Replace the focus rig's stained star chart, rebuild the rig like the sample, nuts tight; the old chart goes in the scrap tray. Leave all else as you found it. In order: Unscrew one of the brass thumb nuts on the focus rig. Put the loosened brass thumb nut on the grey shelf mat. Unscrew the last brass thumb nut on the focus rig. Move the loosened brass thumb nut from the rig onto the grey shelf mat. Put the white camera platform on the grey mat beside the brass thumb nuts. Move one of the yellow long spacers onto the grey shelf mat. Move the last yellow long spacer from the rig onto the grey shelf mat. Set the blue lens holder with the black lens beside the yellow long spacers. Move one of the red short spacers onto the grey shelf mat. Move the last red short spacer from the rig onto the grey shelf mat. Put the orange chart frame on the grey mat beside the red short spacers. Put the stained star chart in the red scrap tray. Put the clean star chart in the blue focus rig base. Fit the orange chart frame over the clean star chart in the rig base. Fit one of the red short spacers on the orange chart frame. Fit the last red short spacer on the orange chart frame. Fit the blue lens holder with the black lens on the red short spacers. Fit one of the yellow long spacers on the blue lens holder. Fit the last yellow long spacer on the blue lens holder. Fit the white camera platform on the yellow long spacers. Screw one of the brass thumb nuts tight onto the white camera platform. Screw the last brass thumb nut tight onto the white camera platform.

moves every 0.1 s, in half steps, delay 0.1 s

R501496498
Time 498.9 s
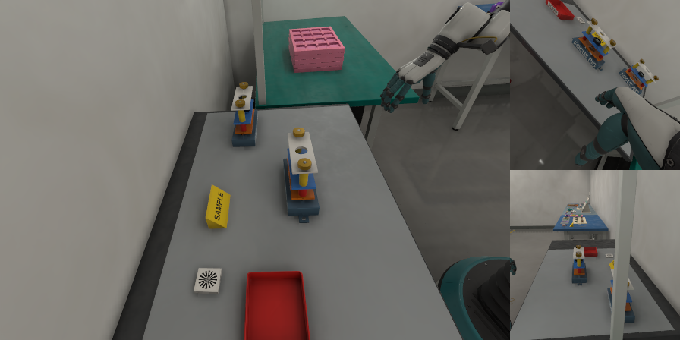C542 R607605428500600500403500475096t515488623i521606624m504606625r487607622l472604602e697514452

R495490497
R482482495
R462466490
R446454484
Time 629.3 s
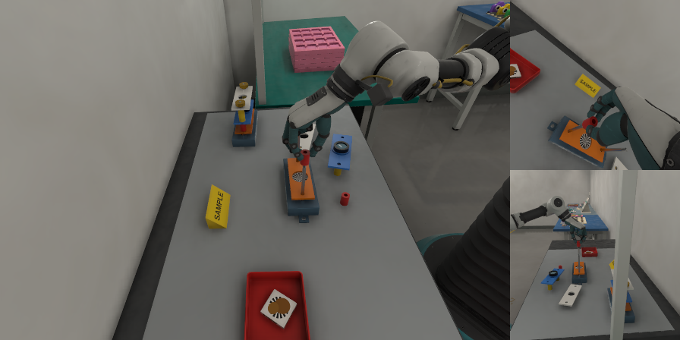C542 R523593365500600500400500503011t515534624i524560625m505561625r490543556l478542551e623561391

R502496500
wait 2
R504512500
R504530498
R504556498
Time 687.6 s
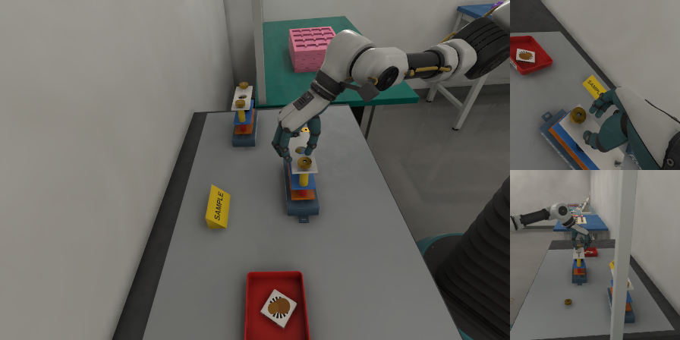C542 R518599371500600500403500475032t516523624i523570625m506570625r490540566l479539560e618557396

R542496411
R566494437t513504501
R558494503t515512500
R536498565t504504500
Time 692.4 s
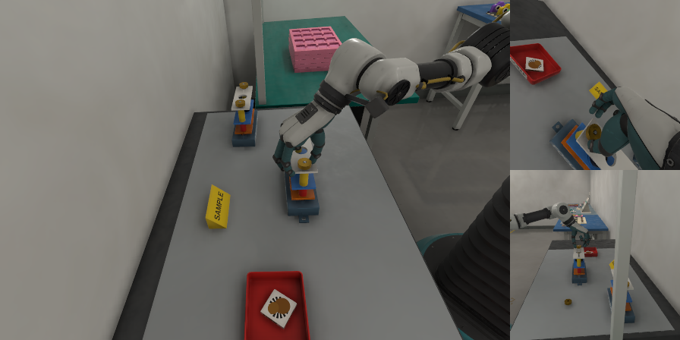C542 R523599358500600500403500474036t512520624i524570625m506571625r490540566l479539560e623561390

R519498584t502502500
R481496597t499500500
R451500578m498493499
R443500529t498499500i498493499m499493499
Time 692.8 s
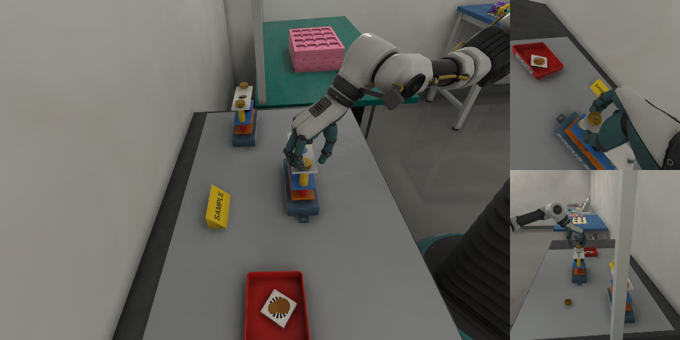C542 R524599370500600500403500474037t516524624i525577626m507573626r490540566l479539560e623560402

R458494458m500498500
R490494413i500499500
R531496402m500501500
R559496425t509503501
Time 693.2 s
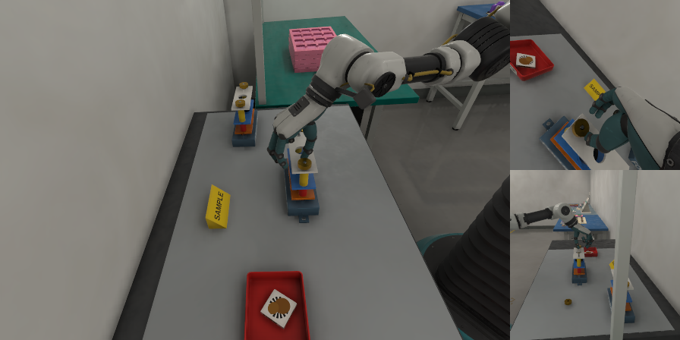C542 R518599365500600501403501475037t502518623i523570625m506570625r490540566l479539560e619558391

R566494476t518510501
R546496544t507506500
R508498593t501501500
R470496594t498500500
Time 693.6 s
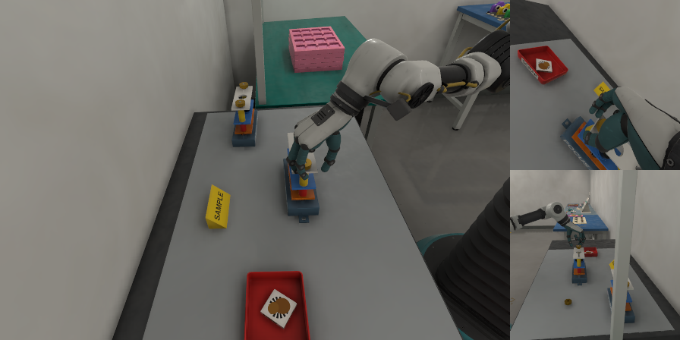C542 R528599362499600500403499474035t517523624i524570625m507576626r490540566l479539560e625563398

R446500567m498490498
R447498509i498493499
R467494441m500499500
R502494404
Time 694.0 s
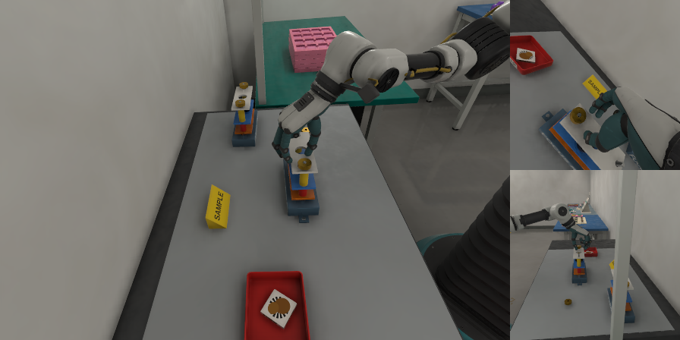C542 R518599371500600500403500475032t515523624i524571625m506570625r490540566l479539560e618557396

R540496407
R553494440t512504501
R530494503t517512501
R503498554t504504500
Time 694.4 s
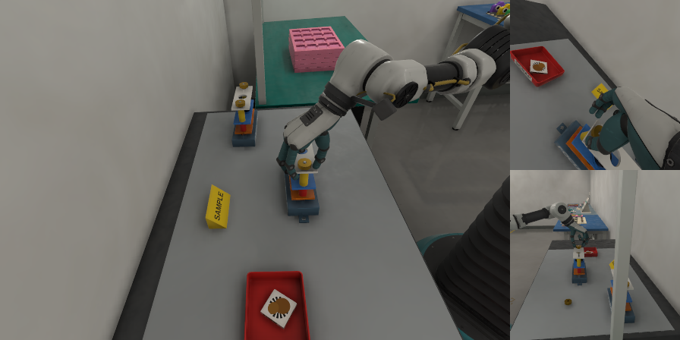C542 R524599358500600500403500474034t514521625i523570625m506570625r490540566l479539560e623561391

R493498554t500501500i500501500
Rt498499500
hold
hold
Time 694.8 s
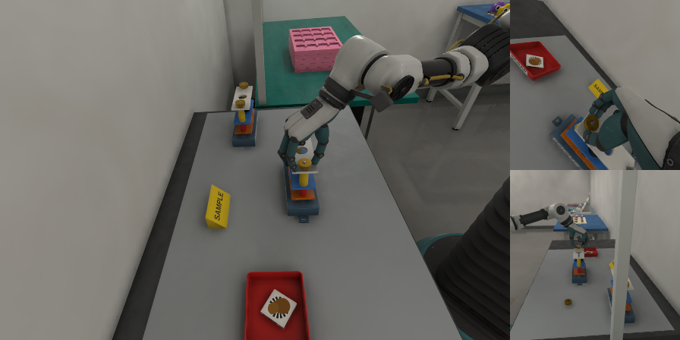C542 R523599366500600500403500475032t516523625i523571625m506570625r490540566l479539560e622561396

hold
hold
R502498500500502500500t500506500i500491500m500495500
R502498502500506500500i500490500
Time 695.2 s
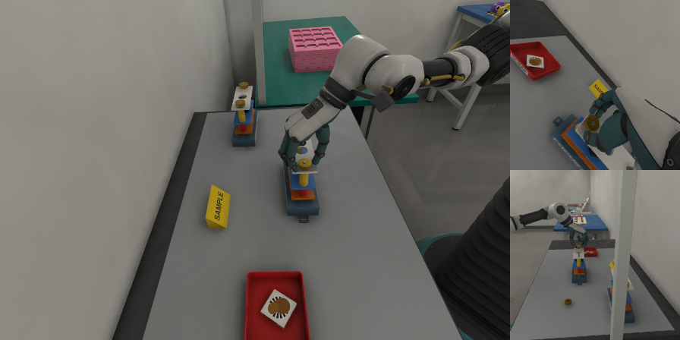C542 R523599365500600500403500475033t515523625i524571625m506570625r490540566l479539560e622561396

R502498500500512500500t500506500i500495500m500495500
R502496498500522500500t500500499m500495500
R502498498500538500500t500507498i499496499m500498499
R502498500500554500500t502520494i499489497m500492496r500501498l500501498
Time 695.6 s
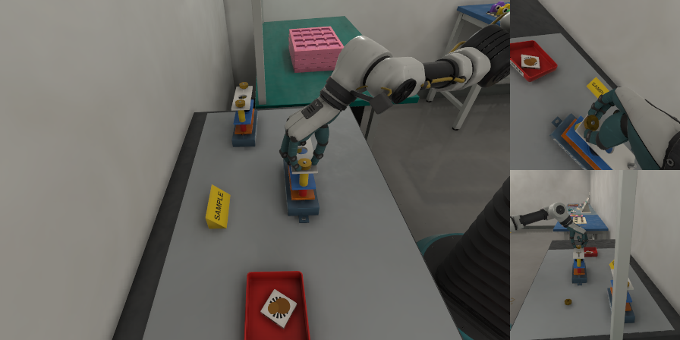C542 R523599365500600500401500485025t515525625i524565625m506565626r490540566l479539560e623561393

R504498500500562500500t503527492i498487496m500489495r500500497l501500497
R504496500502566500500
R502496502502566500500t505527491i498488496m499486495r500500497l501500497
R502496502502564500500t506530488i498486495m499484493r500500497
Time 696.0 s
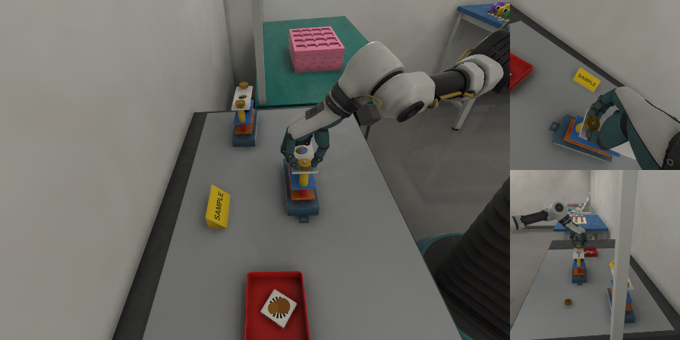C542 R523599365500600500403500526020t513529624i524563625m507566625r490540563l479539557e622560383

R504496502500550500500t508532486i497484494m498483492l500500498
R504496502500536500500r500500497l500500498
R504496502500526500500i497485495m498482492l500500498
R504494502502522500500t510532487r500501497l500501498
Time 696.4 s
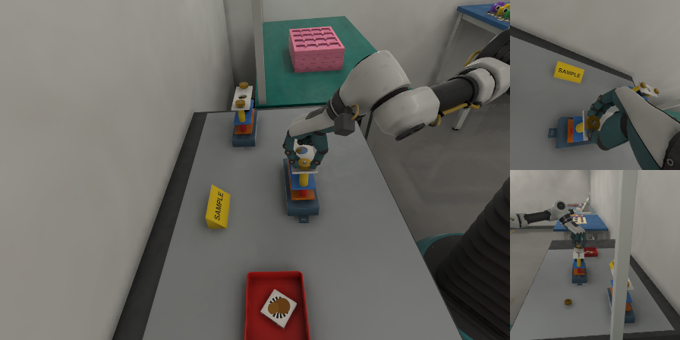C542 R523599365500600500416500554019t512529624i524562625m505565625r490540560l479539554e620557378

R504494502502522500500
R502496502500522500500
R502496502500522500500t511532487i495484494m501485493r499501498l500501498
R502496502500522500500
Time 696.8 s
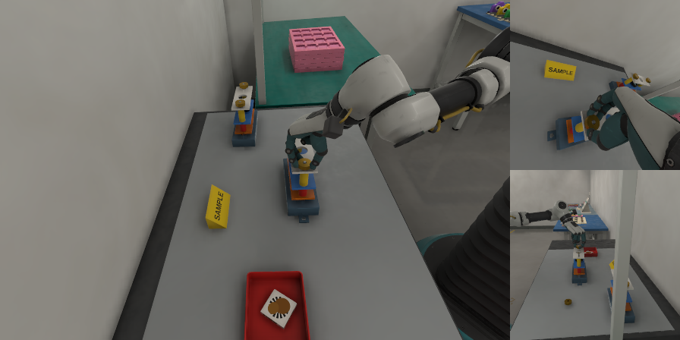C542 R523599365500600500425500566018t511530624i526561625m504564625r491541558l479540553e619554374

R504496502500522500500
R504496500500496500500t512532486i496484493r500502499l500501499
R504496500500488500500
hold
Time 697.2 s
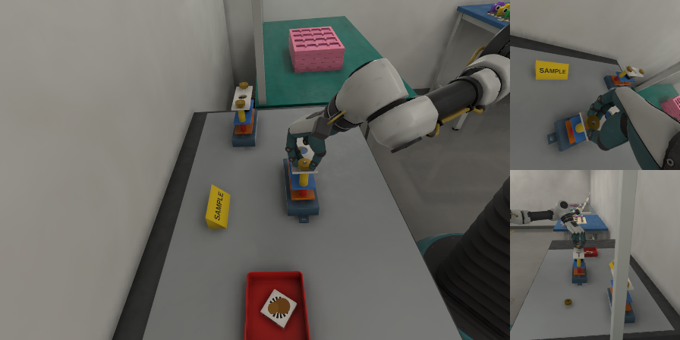C542 R523599365500600501428500569019t512529624i525562625m505564625r490542556l478542551e618554374

R502496500
hold
Rt508524491i496486495m500488495
R502494500t503508498i498495499m500496499
Rt500499500i500501500m500501500
Rt500497500i500504500m500503500
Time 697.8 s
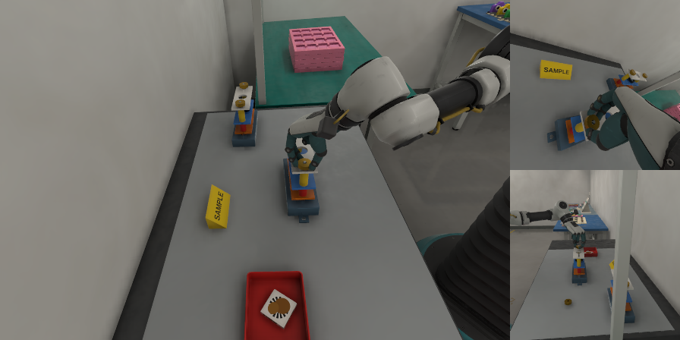C542 R523599365500600500427500568020t513529624i526563625m505565625r490543556l478542550e618554374

Rt501496500i500505500m500505500
Rt502491500i500511500m501511500r500498504l500498504
Ri499509500m501508500l500499503
Rt501495500i498506500m501504500r500498507l501498506
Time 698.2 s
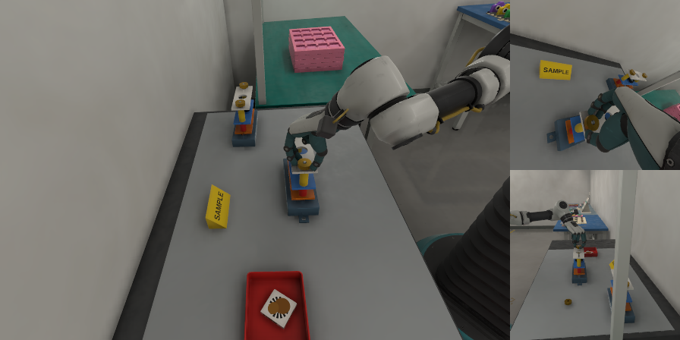C542 R523599365500600500427500568035t514522624i526571625m505573625r490542557l478541552e618554374

R502492498i498501500l501499502
R502476498t500501500r500500504l501498503
R504460500r500500502l501499503
R505456508500498500500r500500502
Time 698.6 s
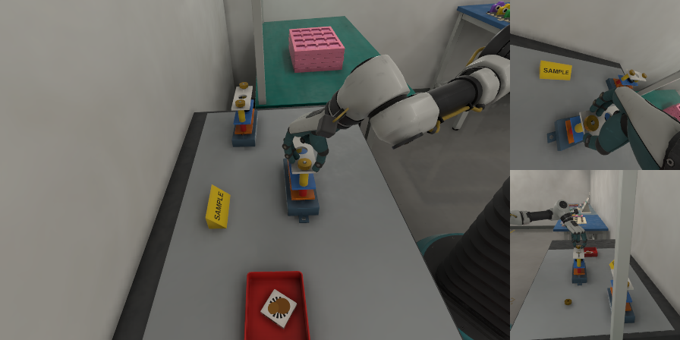C542 R523597365500600500427500568040t515519624i524574625m506574625r490541563l479539556e618554374

R508464523500494500500r500500502l500500502
R512478547500488500500
R515488576500482500500l500501501
R521496600500476500500
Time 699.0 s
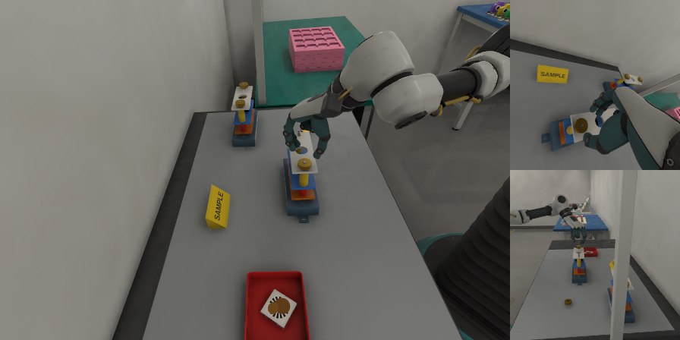C542 R524591371500600500423500564039t515520624i524574625m506574625r490541565l479539559e620557383

R524496613500472500500
R526500617500470500500
R524506617500468500500
R524516615500470500500
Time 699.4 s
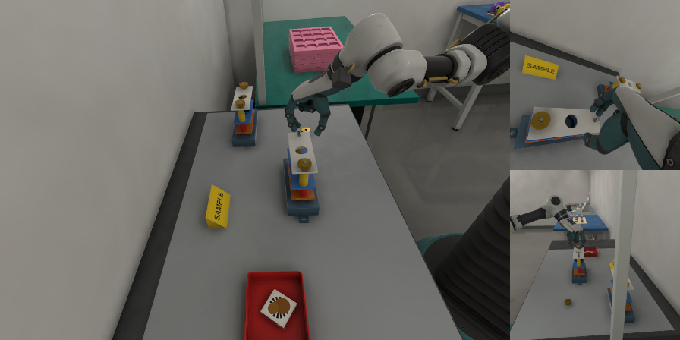C542 R528592393500600500413500549039t515520624i524574625m506574625r490541566l479539560e626561410

R524524613500470500500
R525534609500472500500
R523542606500472500500
R521550602498474500500
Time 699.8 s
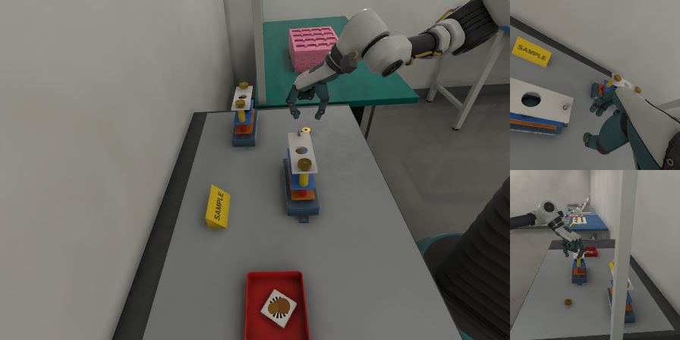C542 R532598414500600500405500531039t515520624i524574625m506574625r490541566l479539560e633552439

R521556600498474500500
R521560600500474500500
R520562596500476500500
R515572580500480502500
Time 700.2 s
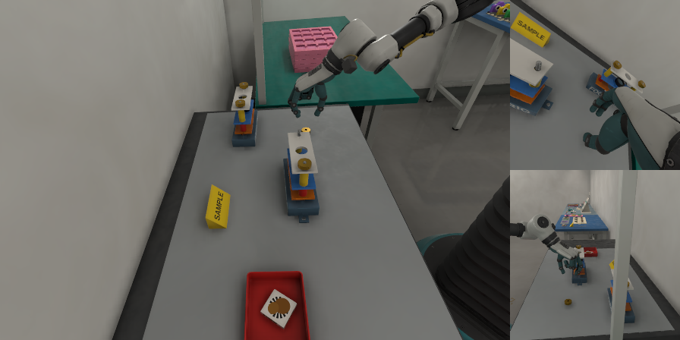C542 R536610434500600500401500513039t515520624i524574625m506574625r490541566l479539560e637541453

R513582559500486502500
R509578533500492500500
R505556510
R502528498
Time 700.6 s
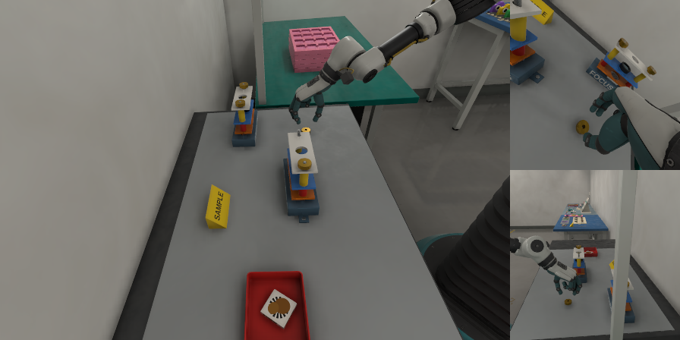C542 R538625445500600499400500504039t515520624i524574625m506574625r490541566l479539560e638548448

R502508496
hold
hold
R500506500502498502500
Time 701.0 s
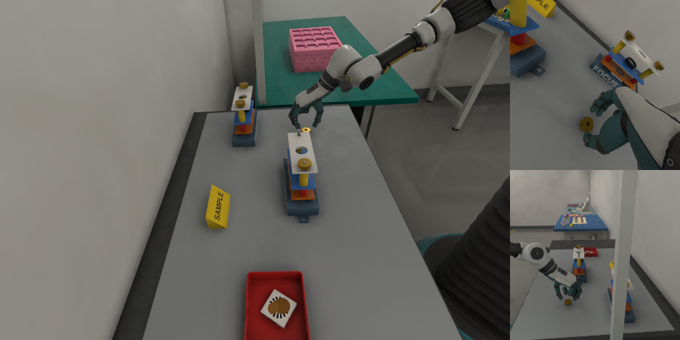C542 R538627445500600500400500504039t515520624i524574625m506574625r490541566l479539560e638549447

R500516498
R500522498
R502518496t500505500i500494500m500495500
R502512498t500501500i500499500m500499500
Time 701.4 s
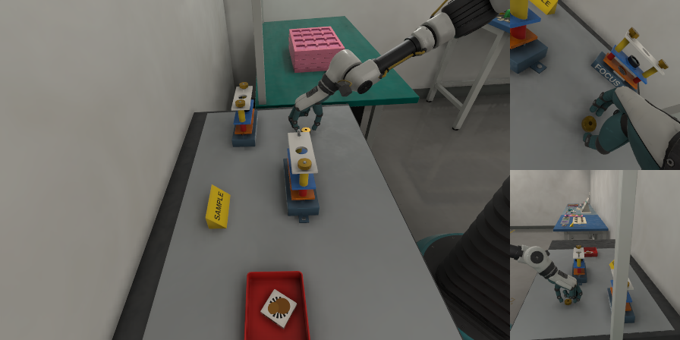C542 R538631445500600500400500504038t515521624i524573625m506573625r490541566l479539560e637552443

R502504496t501505500i500498500m500498500r500500499l500500499
Rt500503500i500495500m500496500r500500501l500499500
Ri500495500
Rt500503500i500495500m500495500l500500501
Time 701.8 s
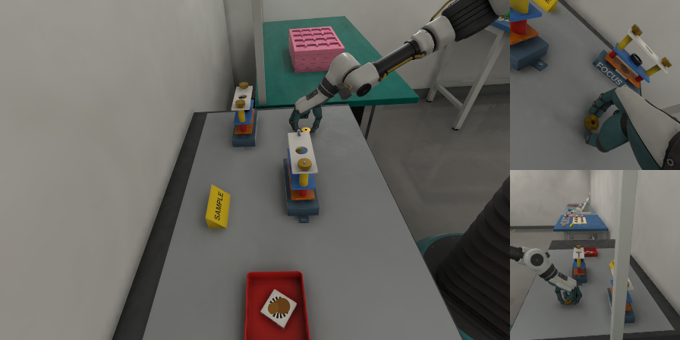C542 R538632445499600500400499504028t515525624i524568625m506569625r490540566l479539559e637553442

Rt500503500i500496500m500495500
Rt500503500
Rt500501500i500499500m501500500
Rt501505499i499498499m500499499r500500498l500500498
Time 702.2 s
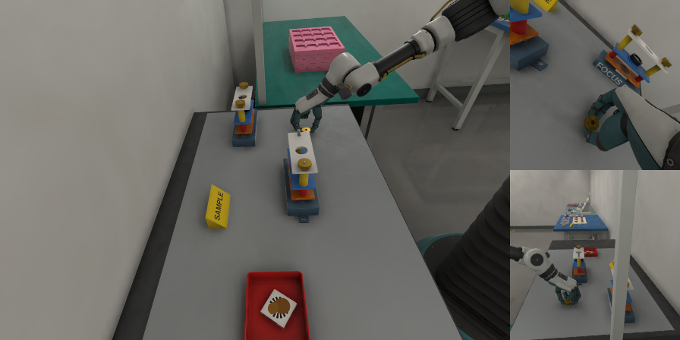C542 R538632445499600500400499504024t515526624i524565626m506565625r490541567l479539560e637553442

R502486500t501510497i499496498m500498498r500500497l501500497
R502466500t501510497i499495498m499496498
R499436494500498500500t501510498i500493499m500495499r500500497l501501497
R496408482r500500497
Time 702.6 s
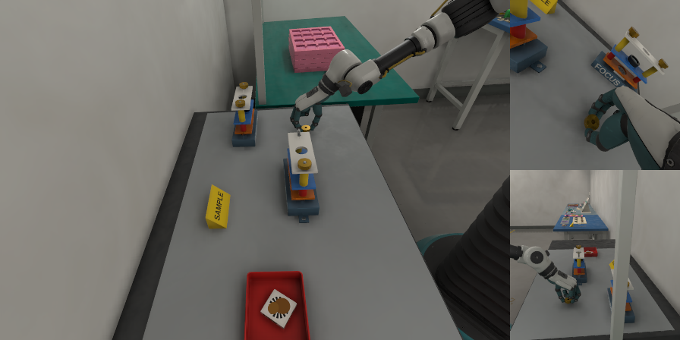C542 R538627445499600500400499503022t515528624i524566625m506565624r490541563l479539557e638549447

R491396461500494500500l500500498
R487400439500490498500i499494498r500500497l500500498
R481414420500486498500
R474424405500484500500r500500497l500501498
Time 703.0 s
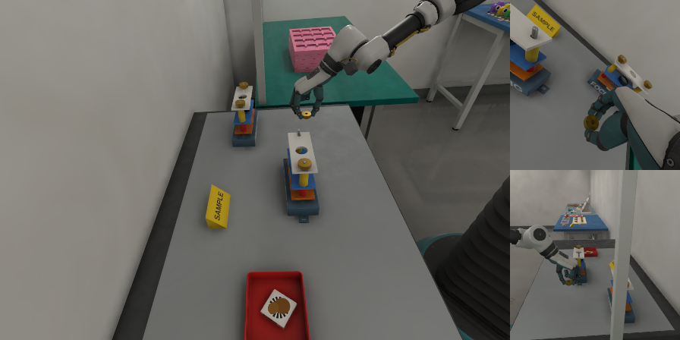C542 R535609435500600500400500497022t515527624i524565625m506564625r490541560l479540554e636539454

R471436399500484500500
R469446393500484500500m500497499r500501497l500501498
R472454391500482500500
R472454389500482500500
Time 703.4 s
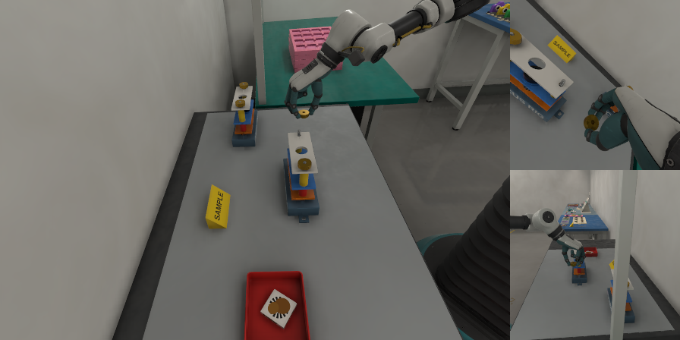C542 R529599415500600501401500486022t515527624i524565625m507564625r490541557l478541552e630546444

R473458399500484500500r499501499l500501499
R477464416500486500500
R485480440500490500500
R493498465
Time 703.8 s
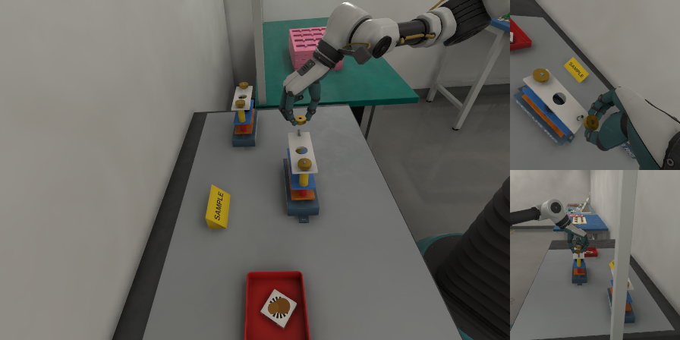C542 R525592398500600501403500477022t515527624i524565625m507564625r490542556l478542551e625552430

R497508484500498500500
hold
hold
hold
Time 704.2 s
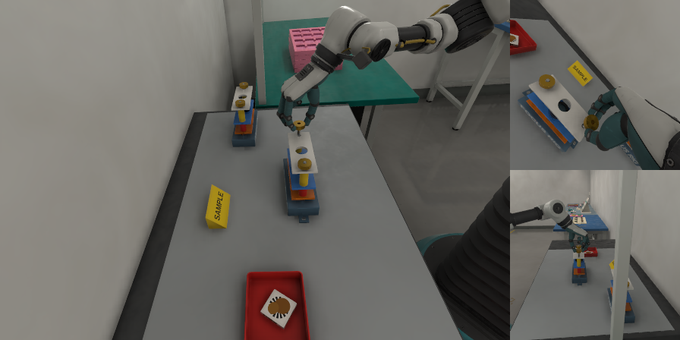C542 R524594396500600501403500476022t515527624i524565625m507564625r490542556l478542551e624554426

hold
R504500498
R504502500
R504506500
R502506500t502510498r500501499
R502508498
